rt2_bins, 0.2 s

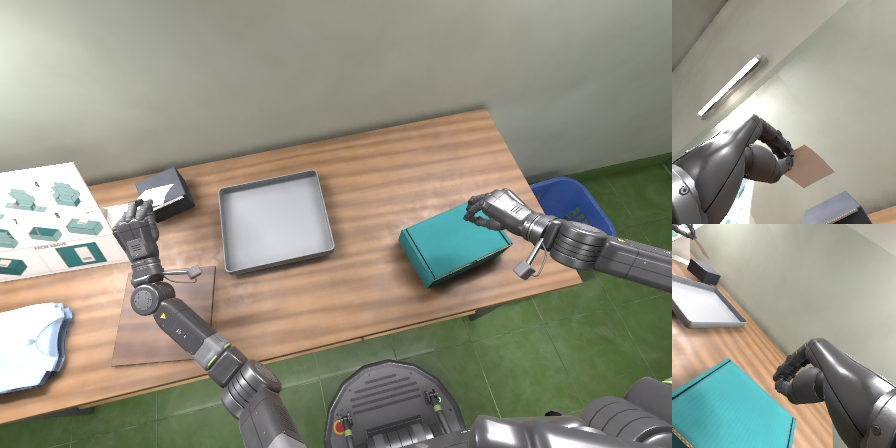R 470 -232 193, 37 17 -91, 83 39 40, 0, tips 15 42 124, 23 51 125, 7 51 125, -10 41 61, -22 40 55. L 690 506 189, 96 1 -29, -29 -5 -96, 0, tips 15 -41 124, 23 -51 125, 6 -52 125, -10 -43 56, -22 -42 51. Base. Camera 189 139 910, 43 -8 -90, -23 -97 -3

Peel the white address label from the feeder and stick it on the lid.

0 128 128 128 128 128 128 255 128 128 128 128 128 128 128 128 128 128 128 128 128 128 128 113 128 128 126 110 105 255 128 128 128 128 128 128 128 128 128 128 128 128 128 128 128 128 128 128
